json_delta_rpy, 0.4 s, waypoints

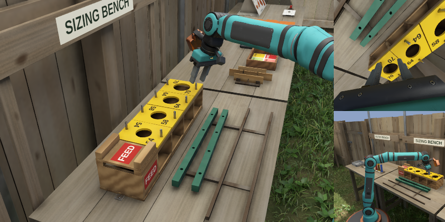R 763 -136 187, 27 13 -95, 8 98 16, 44. Camera -2 736 718, 64 -59 -50, -69 -73 -2

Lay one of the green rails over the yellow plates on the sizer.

{"arm": {"position": {"x": -91.3, "y": 42.6, "z": -27.5}, "rotation": {"roll": 6.9, "pitch": 6.0, "yaw": -28.0}}}
